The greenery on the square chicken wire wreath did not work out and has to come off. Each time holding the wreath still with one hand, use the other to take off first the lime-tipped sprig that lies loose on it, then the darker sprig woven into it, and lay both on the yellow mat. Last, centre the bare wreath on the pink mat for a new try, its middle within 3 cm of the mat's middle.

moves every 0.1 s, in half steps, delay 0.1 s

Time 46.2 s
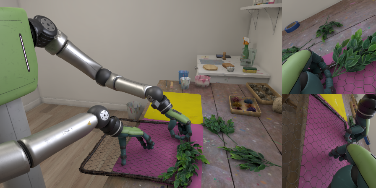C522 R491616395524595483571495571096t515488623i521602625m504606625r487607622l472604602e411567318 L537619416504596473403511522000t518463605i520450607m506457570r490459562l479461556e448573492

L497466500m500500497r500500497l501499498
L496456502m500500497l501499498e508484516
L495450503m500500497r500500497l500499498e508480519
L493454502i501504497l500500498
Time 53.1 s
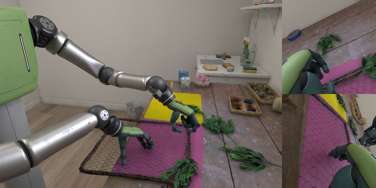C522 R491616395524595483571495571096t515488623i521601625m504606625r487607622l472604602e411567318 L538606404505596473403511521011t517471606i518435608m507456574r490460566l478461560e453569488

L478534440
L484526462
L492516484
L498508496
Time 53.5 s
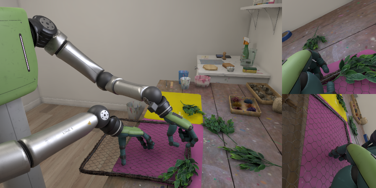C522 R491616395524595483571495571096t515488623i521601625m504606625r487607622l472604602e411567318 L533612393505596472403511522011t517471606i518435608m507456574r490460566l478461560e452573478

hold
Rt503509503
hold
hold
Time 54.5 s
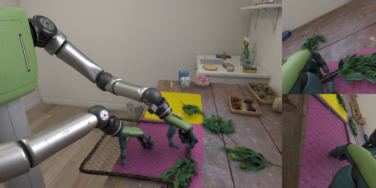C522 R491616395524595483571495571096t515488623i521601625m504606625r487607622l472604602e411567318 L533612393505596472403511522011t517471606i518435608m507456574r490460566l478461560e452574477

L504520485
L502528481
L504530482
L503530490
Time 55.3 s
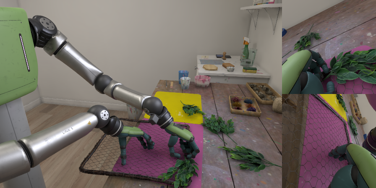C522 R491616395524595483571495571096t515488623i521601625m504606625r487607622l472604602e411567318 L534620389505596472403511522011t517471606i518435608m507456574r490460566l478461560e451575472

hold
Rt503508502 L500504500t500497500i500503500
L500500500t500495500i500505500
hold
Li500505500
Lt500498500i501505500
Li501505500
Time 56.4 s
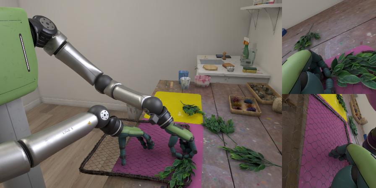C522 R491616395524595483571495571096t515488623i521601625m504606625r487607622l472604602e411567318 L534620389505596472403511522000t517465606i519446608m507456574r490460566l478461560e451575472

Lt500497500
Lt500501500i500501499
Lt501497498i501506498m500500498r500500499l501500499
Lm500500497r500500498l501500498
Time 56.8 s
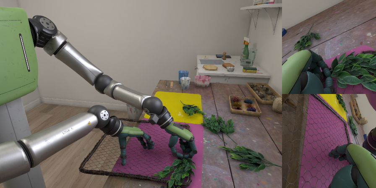C522 R491616395524595483571495571096t515488623i521601625m504606625r487607622l472604602e411567318 L534620389505596472403511522000t518462606i519446608m507456574r490460566l478461560e451575472

Lt500497498m500500497r500500497l500500497
Lt500496498i501505497m500500497
L500500500r500499498
L500496497t500495498i501506497m500500498r500499498l500499499
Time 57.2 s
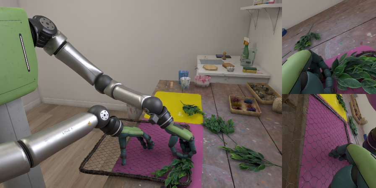C522 R491616395524595483571495571096t515488623i521601625m504606625r487607622l472604602e411567318 L534620389505596472403511522000t518462606i520449608m507456571r490460563l479461557e451575472

L499492494i501506496m500500498l501499498
L501490493t500494497i501507496r500499498
L499490492t500493496i501507495m500500498
L500490490
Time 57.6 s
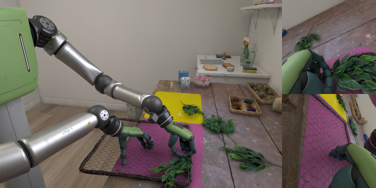C522 R491616395524595483571495571096t515488623i521601625m504606625r487607622l472604602e411567318 L534618388505596472403511522000t518462606i521449608m507456569r490459561l479460555e452575472

L499488489t500491495i500508494r500500498l500500499
L499486489
L498486486t502490495i502509494m500500498l500500499
L497486485
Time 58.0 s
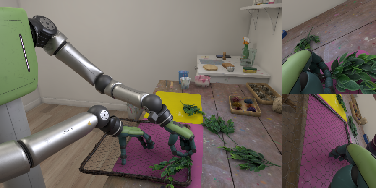C522 R491616395525595483571494571096t515488623i521601625m504606625r487607622l472604602e411567318 L533616386505596472403511522000t517462606i519449608m507456567r490459560l479460554e452575471

L498486483
L496484482t502489494i502510493r499499499l500499499
Rt503508502 L496484482502500501500
L496484479
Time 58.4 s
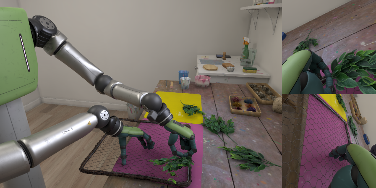C522 R491616395525595483571494570096t515488623i520601625m504606625r487607622l472604602e411567318 L533613382505596472403511522000t518462607i519449608m507456565r490459559l479459553e453574469

L496484476
Ri503489503 L493482479e507492491
Rt503509503 L491474483
Ri503490502 L492466491
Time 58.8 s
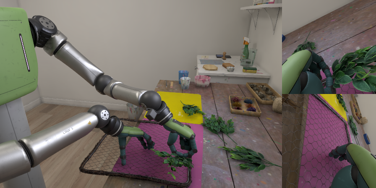C522 R491616395524595482571495570096t515487623i520601625m504606625r487607622l472604602e411567318 L531609378504596473403511522000t519462607i520449608m507456565r490458558l478459553e454573465

L491460495
Ri503491502 L493454502t500488493i502511492m500499499r500499499l500500499
L495450509t500492496i501508495m500499498r500499498
L497458510t500494497i501507496l500500498
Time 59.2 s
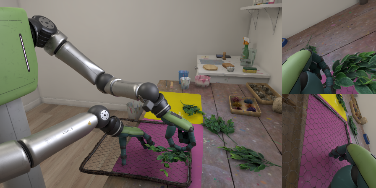C522 R491616395524595483571495570096t515488623i521601625m504606625r487607622l472604602e411567318 L529600376504596473403511522000t519462607i520449608m507456565r490458558l478459553e456572466

L498472506m500500498
L500486503t500494496
L502498501
hold
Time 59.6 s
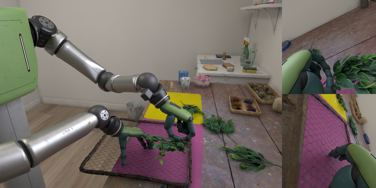C522 R491616395524595483571495570096t515488623i521601626m504606625r487607622l472604602e411567318 L528593378504596473403511522000t519462607i520450608m507455563r490457556l478459551e457570467

hold
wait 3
L501502498
Rt502508502
hold
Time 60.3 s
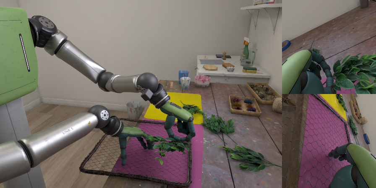C522 R491616395524595483571495570096t515488623i521601626m504606625r487607622l472604602e411567318 L528594378504596473403510522000t519462607i520450608m507455563r490457556l478459551e457570467

L500500500
hold
hold
hold
L503500512
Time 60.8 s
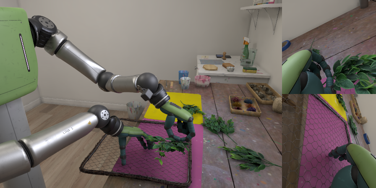C522 R491616395524595482571495570096t515488623i521601626m504606625r487607622l472604602e411567318 L528594378504596473403510522000t519462607i520450608m507455563r490457556l478459551e457570467

L506498528497500500500
L509496553496500502500
Rt502509503 L512494573496500502500e494494566
L515494591494500501500
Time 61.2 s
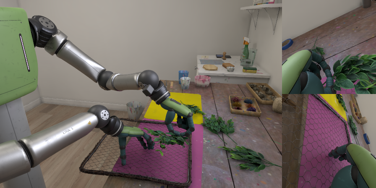C522 R491616395524595482571495570096t515488623i521601626m504606625r487607622l472604602e411567318 L530593386504596471403510522000t519462607i520450608m507455563r490457556l478459551e456571472

L516494599494500501500
L516494606494500501500
Ri502490502 L516496606493500502500
L514498608
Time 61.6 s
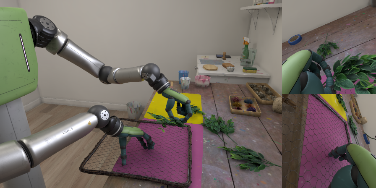C522 R491616395524595483571495570096t515488623i521601626m504606625r487607622l472604602e411567318 L533591408503594467403511521000t519462607i520450608m507455563r490457556l478459551e453569490

L511498603496500502500
L510500604497498500500
L510502604498496499500e470470573
L509504606498496499500
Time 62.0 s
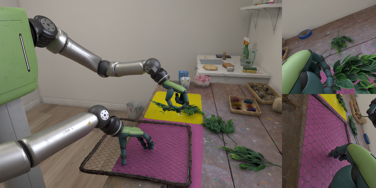C522 R491616395524595483571495570096t515488623i521601626m504606625r487607622l472604602e411567318 L535591431503593464403511520000t519462607i520450608m507455563r490457556l478459551e447564507

L505504603498496499500
Rt502508502 L504506605498496499500
L503506606498496499500
L504506605498494499500
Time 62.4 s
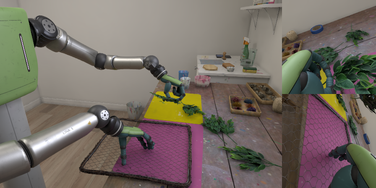C522 R491616395524595483571495570096t515488623i521601626m504606625r487607622l472604602e411567318 L537592454505593463402512516000t519462607i520450608m507455563r490457556l478459551e440557521

L505506603498494499500
L504508605498496499500
L503508606500496497500
R497508498 L504506605500496497500t500492496i501507495
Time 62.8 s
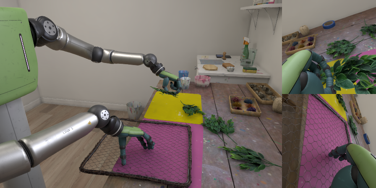C522 R491616395524595482571495570096t515488623i521601626m504606625r487607622l472604602e411567318 L537593478508592462402514513000t519462607i520450608m507455563r490457556l478459551e432550531

R497500498 L504506605498496499500t499493496i500506495
R497490498 L503508604498494499500t500493496
R498482499i501491502 L502516601
R501480498t500499500i500496501 L503540584504496498500
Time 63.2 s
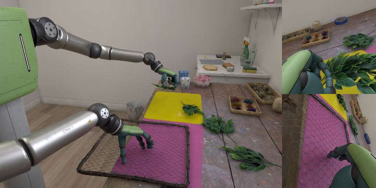C522 R490615395523596482571496570092t516493624i523595627m504606625r487607622l472604602e412566317 L538595498511592462402515509000t518462607i519449608m507455563r490457556l478459551e427544537

R500482500t499494499i499509498 L500568561507496498500i501507495
R500488500t499493498i498513497 L498582532510498497500t501491495i502508494
Ri498513497 L501582508510500497500t500490494i501510493
Rt499498499i499507498 L501566498508500499500t501488494i499511492
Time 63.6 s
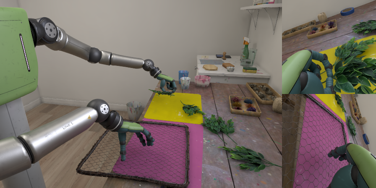C522 R490611394523596482571497570096t516490624i522599626m504606625r487607622l472604602e412565317 L539607512513593465402516508000t518462606i523449608m507455563r490457556l478459551e426551534

L498546499506500499500t502490494i501510493
L500528500t502494497i501507496r500499499
L500522500
L500512500
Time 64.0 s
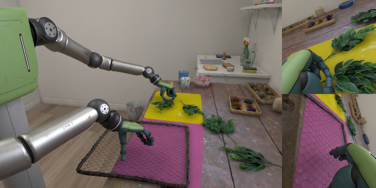C522 R490611394523596482571497570096t515488623i521606624m504606625r487607622l472604602e412565317 L539619512514594469402517509000t517462606i519449608m507455563r490457556l478459551e427557530

Li502507495
hold
hold
hold
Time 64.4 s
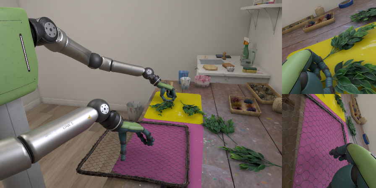C522 R490611394523596482571497570096t515488623i521606624m504606625r487607622l472604602e412565317 L539620512514594469402517509000t517462607i519449608m507455563r490456556l478458551e427558529

hold
hold
L499498502
hold
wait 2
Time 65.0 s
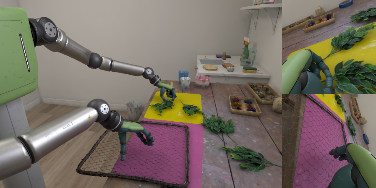C522 R490611394523596482571497570096t515488623i521606624m504606625r487607622l472604602e412565317 L539620512514594469402517509000t517462606i519449608m507455563r490456556l478458551e427558529

Re505492497
Re513478490
Re519470489
R500496500t500508502i500496501m500496500r500496500l500497502e516472490 Lt502496498i501504497
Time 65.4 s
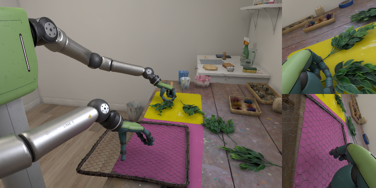C522 R490611395523596482571496570096t515488623i521606624m504606625r487607622l472604602e414562316 L539620512514594469402517509000t517462606i519449608m507455563r490456556l478458551e427558529

R497486500t500513502i500491501m500490500r500491500l500493504e508486493 L502500501t500499499i500501499
R492478501501502498500t500515501i500488501m500488500r500488500l500491504e495502496 L500500503t500501500i500499500
R482478504505510494500i500488500m500488500r500488500l501491504 L500498503t500502500i500498500
R471482505508516486500i500489500m500488500r500488500l501492503 L500498503t500503500i500498500
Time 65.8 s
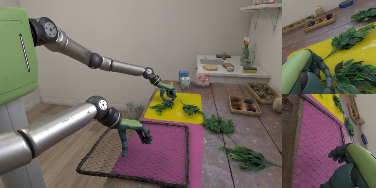C522 R489608395524595482572495569080t515500624i521595626m504596625r488596622l472596606e415559314 L539620513514594469402517508000t517462606i519449608m507455563r490456556l478458551e427558529

R458490508511520483500i500489500m500488500r500488500l500491502 L502496504t500503500i499496500m500500501r500500501
R450496512515524481500t500500498i500488500m500488500r500488500l500488502 L500494503t500508501i499490500m500501505r500501502l500501501
R447500512514526478500t500506500i500489500m500489500r500489500 L500486503t499511500i498487500m500501506r500502503l501502505
R447502512513526480500t500512500i500495500m500495500r500495500l500494500 L500474500t500508500m500500507r500502507l501501504
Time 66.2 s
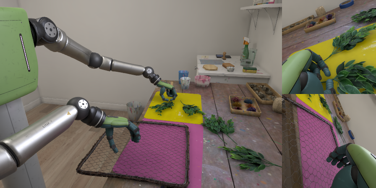C522 R480606397534593487581479555061t515505624i521581625m504581625r488582622l472584609e406568313 L539619513514594469402517509004t517468607i518442608m507456565r490457557l478459551e427557529

R447502512513526480500i500496500m500496500r500496500l500496500e439552516 L498452499t500503499m499500506r500501504l501501506e493464525
R446502511514526478500t500499500m500499500l500497500e438550520 L493438499504500498500m499500505r500503504e486448537
R446502511514524478500t501508499i500492499m500495499e435548525 L484436495511498496500r500502503l500501504e479430547
R447502512513524480500t500503500i500499500m500499500e437546529 L475442490519496492500i500500499m500500502r500501503l500500502e475414549
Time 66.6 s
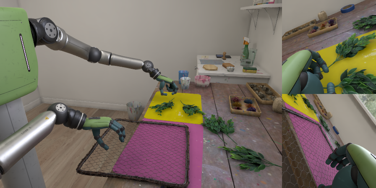C522 R469606399546588489585460535048t515513625i521575625m504576625r488576622l472579609e392580317 L538608513515595472402518508013t517473606i517434608m506457573r490460563l479461558e426550535

R452502513513524480500t501510499i500496500m500498500e443538531 L468454485523496490500e477412543
R455502513512524481500t500501500i500504500m500501500 L465464480523496490500l501500501e475436529
R452500513510524480500m500501500 L462468478524496489500r500499501e461484518
R449500513512524479500 L459466478525494487500
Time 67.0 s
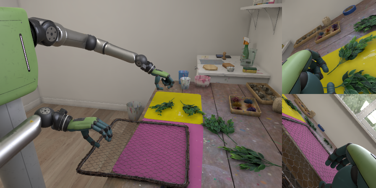C522 R459606402556582489582445514038t516520624i521573625m504575625r488576622l472578609e379589323 L531598510523597489403524509013t517473606i517433607m506457574r490460565l479461559e420533544

R449502513514524478500 L463466486525494487500r500500501
R450502512514526478500 L469470491523494490500
R457506512512524481500 L478480493518496494500
R471512508511520483500e477512530 L487490497511498496500
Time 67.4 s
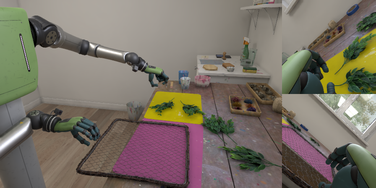C522 R448606404566573485573432492041t515519624i521576625m504575625r488576622l472578609e367595332 L523591508531595507405530510013t517473606i517433607m506457574r490460566l479461560e410540545

R483524505509512489500e499504514 L494496498
R494536501502506497500e508500503
R507544498e495502506
R512544497e489502507
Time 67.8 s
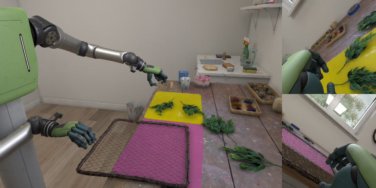C522 R445612405570569483567428483041t515519624i521576625m504575625r488576622l472578609e365596336 L522590507532594511406531511013t517473606i517433607m506457574r490460566l479461560e408542544

R510538497
R510530497
R506516499
hold
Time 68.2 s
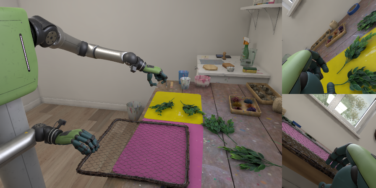C522 R447619404570570483568428483041t515519624i521576625m504575625r488576622l472578609e363597337 L522590507532594511406531511013t517473606i517433607m506457574r490460566l479461560e408542544

hold
Rt500502500i500498500m500498500r500498500l500499500
Rt500504500i500496500m500496500r500495500l500496500
Rt500504500m500495500r500495500
Rt500504500i500496500m500496500r500495500l500496500
Rt500503500i500496500m500496500r500495500l500496500
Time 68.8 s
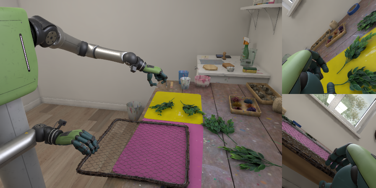C522 R447619405570570483568428483034t515522624i521572625m504571625r488571622l472575609e364597337 L522590507532594511406531511013t517473606i517433607m506457574r490460566l479461560e408542544

Rt500503500i500496500m500496500r500495500l500496500
Rt499503500i500496500m500496500r500495500l500495500
Rt499503500i500496500m500496500r500495500l500495500
Rt500504500i500496500m500496500r500495500l500495500
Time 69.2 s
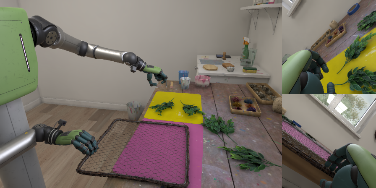C522 R447619405570570483568428483027t515525624i521568625m504567625r488566622l472570609e364597337 L522590507532594511406531511013t517473606i517433607m506457574r490460566l479461560e408542544

Rt500504500i500496500m500495500r500495500l500494500
Rt500504500i500496500m500501500r500495500l500494500
R500502500t500504500i500496500m500501500r500494500l500494500
Rt500504500i500496500r500495500l501494500
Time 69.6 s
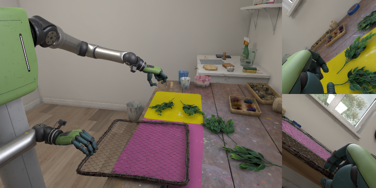C522 R447619405570570483568428483018t515530624i521563625m504564625r488560622l472562610e364597337 L522590507532594511406531511013t517473606i517433607m506457574r490460566l479461560e408542544

Rt500504500i500501500r500500499l501494500
Rt500504500r500502499l500494500
Rt500504500l500495500
Rt500505500
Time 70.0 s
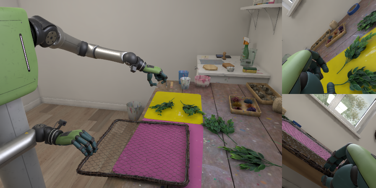C522 R447619405570570483568428484015t515534624i521562625m504565625r487559621l473556610e364597337 L522590507532594511406531511013t517473606i517433607m506457574r490460566l479461560e408542544

Rt500501500r500501500l500500499
Rt501508497i500496499m500498499r500499500l500507500
Rt502517493i500490497m500495498
Rt503524490i500487496m500493498r500497499l500506500
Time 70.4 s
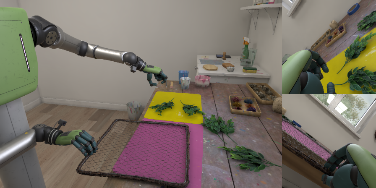C522 R447619405570570483568428484012t515536624i521563625m504565625r487560621l472555609e364597337 L522590507532594511406531511013t517473606i517433607m506457574r490460566l479461560e408542544

Rt502522491r501496499
Ri499488496
Ri499488496r501495498
Rl500499500
hold
R500494500
R503486500
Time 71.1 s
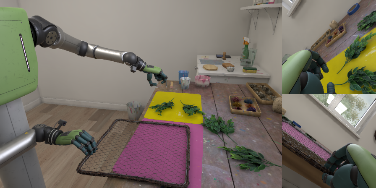C522 R447619405570569483567428484008t516538624i521561625m504562625r488560621l472560609e364597337 L522590507532594511406531511013t517473606i517433607m506457574r490460566l479461560e408542544

R512482501
R525484504
R539490508
R548498510
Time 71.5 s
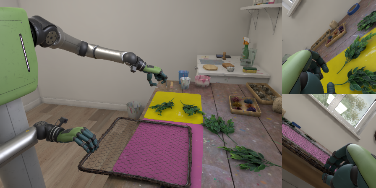C522 R449616405570569483568428484007t516538624i521560625m504562624r488559621l472560609e365597338 L522590507532594511406531511013t517473606i517433607m506457574r490460566l479461560e408542544

R553500511e536498518
R551500509r500498499e538496520
R553498511500502500500e535496520
R548500510
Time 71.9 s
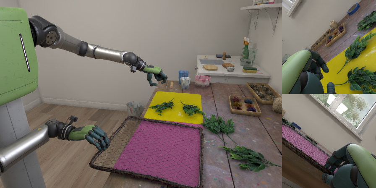C522 R461616407570569483567428484007t516538624i521560625m504562624r488559621l472560609e372596342 L522590507532594511406531511013t517473606i517433607m506457574r490460566l479461560e408542544

R539506508
R526512505502500501500
R514516501
R504516501
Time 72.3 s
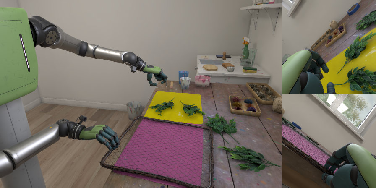C522 R469617409570569482567428483007t516538624i521560625m504562624r488559620l472560609e378596346 L522590507532594511406531511013t517473606i517433607m506457574r490460566l479461560e408542544

R500510500
Rt500521490r500499500
hold
R499506502
Rt500517493i500491497 Lt500502500i500497500
R498506499t500506498i500496499m500498499r500499500 Lt499508501i499492500
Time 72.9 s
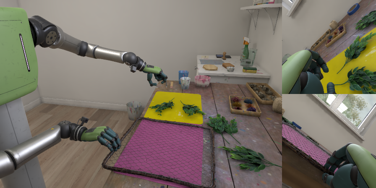C522 R470619409570569482567428483007t516539623i521561625m504562624r488560620l472560609e378596347 L522590507532594511406531511013t517473606i517433607m506457574r490460566l479461560e408542544

R498506496t500499500i500501500m500501500r500501500 Lt498512503i498487503
R498506496t500499500l500502500 Lt497516510i498484511
R498506496t500498500i500501500m500502500r500502500l500503500 Lt499515515i499484517
R498504496t500498500i500501500m500502500r500502500l500504500 Lt500516514i499486513
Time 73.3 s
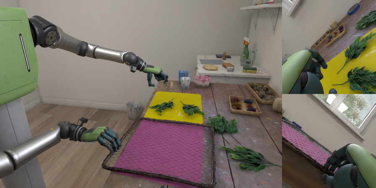C522 R470619408570569482567428483011t516537624i521563625m504564625r488561620l472561609e378596346 L522590507532594511406531511035t515487613i515417615m506456574r490460566l479461560e408542544

R497504495t500494500i500504500m500505500r500506500l500506500 Lt503511509
R494496498t500486500i500511499m500512500r500511501l500510500 Lt501505503i500496501
R489486501t500481500i500519499m500515500r500512501l500513501 Lt501502501
R482472504t500479501i500520500m500517501r500514501l499519500
